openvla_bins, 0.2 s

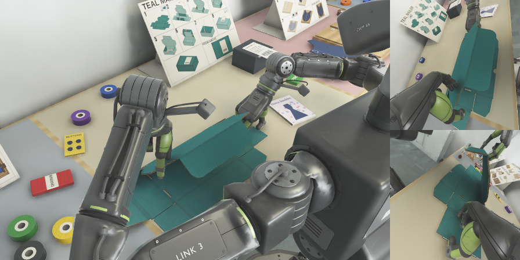R 171 14 1025, -2 76 65, -75 42 -52, 29, tips 16 16 107, 16 78 107, 6 44 74, -10 40 66, -21 39 60. L -70 71 723, -2 88 47, -1 47 -88, 53, tips 15 -13 124, 24 -80 125, 6 -81 125, -10 -40 66, -21 -39 59. Base. Camera 669, 2 -76 -65

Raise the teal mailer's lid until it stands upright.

128 128 128 128 128 128 87 128 128 128 128 128 128 128 128 128 128 128 128 128 128 128 137 154 131 126 153 149 137 128 128 128 128 128 129 128 128 128 128 128 128 128 128 128 128 128 128
